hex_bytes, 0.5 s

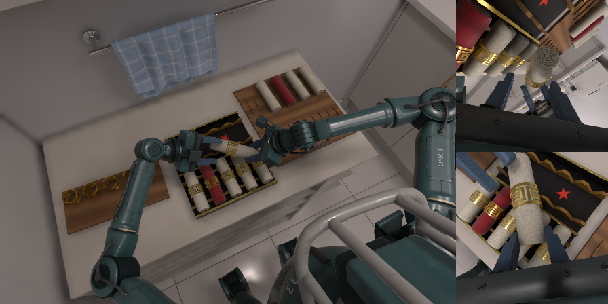R 75 756 371, -56 82 16, 28 1 96, 38. L -37 738 369, 78 56 27, 23 -67 71, 55. Base. Camera 893, 0 90 44, 100 0 0

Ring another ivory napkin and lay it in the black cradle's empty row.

81197F8D55C480FB15C039E664F56FA53B539D57FB800800800
